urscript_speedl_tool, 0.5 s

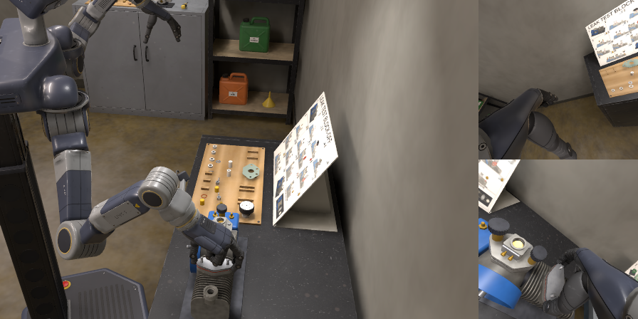R -25 755 729, 0 100 -1, 100 0 -10, 77, tips 16 1 124, 23 92 125, 7 93 126, -10 43 56, -22 42 51. L -258 528 1593, 0 100 0, -95 0 -32, 96, tips 15 12 123, 21 -106 124, 4 -106 125, -13 -107 122, -28 -104 102. Base. Camera 887, 2 55 84, 100 -4 0

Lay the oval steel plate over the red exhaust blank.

speedl(in_tool([0.001, 0.001, -0.001, 0.00, 0.00, 0.00]), a=5) # right
rq_move(26) # right
set_thumb([-0.001, -0.035, -0.001]) # right
set_index([0.002, 0.024, 0.000]) # right
set_middle([-0.003, 0.020, 0.000]) # right
set_ring([0.000, 0.000, 0.000]) # right
set_little([0.000, 0.000, 0.000]) # right
speedl(in_tool([0.000, 0.000, 0.000, 0.00, 0.00, 0.00]), a=5) # left
rq_move(0) # left
set_thumb([0.000, 0.000, 0.000]) # left
set_index([0.000, 0.000, 0.000]) # left
set_middle([0.000, 0.000, 0.000]) # left
set_ring([0.000, 0.000, 0.000]) # left
set_little([0.000, 0.000, 0.000]) # left
set_base([0.000, 0.000, 0.000])
